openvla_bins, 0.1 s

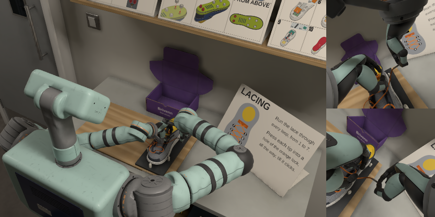R 84 135 1393, -22 79 58, 50 -42 76, 0, tips 14 33 91, 16 44 92, 6 38 55. L 30 117 1402, 43 60 68, -39 80 -47, 4, tips 14 -28 91, 15 -51 92, 5 -37 62. Base. Camera 1150, 0 -76 -65

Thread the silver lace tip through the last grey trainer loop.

128 128 127 128 128 128 0 128 128 128 128 128 128 128 128 128 133 126 126 122 134 125 12 128 128 128 128 128 128 128 128 128 128 128 128
